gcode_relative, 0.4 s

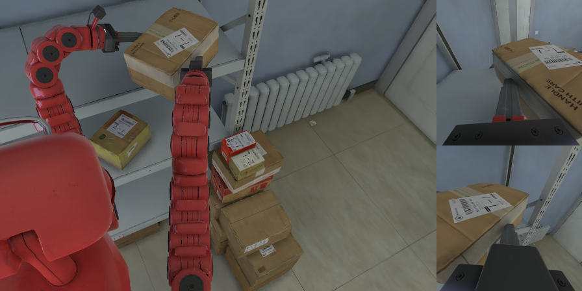R 540 498 1504, 47 83 -31, 88 -47 9, 0. L 439 656 1501, 96 4 -29, 5 -100 2, 0. Camera 181 -211 2189, 32 49 -81, 89 -46 7

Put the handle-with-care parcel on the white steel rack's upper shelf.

T1 G91 G1 X-53.9 Y52.6 Z-16.8 A0.2 B0.1 C1.1 S0.3
T2 G91 G1 X-56.5 Y49.8 Z-15.2 A0.2 B0.3 C1.3 S0.0
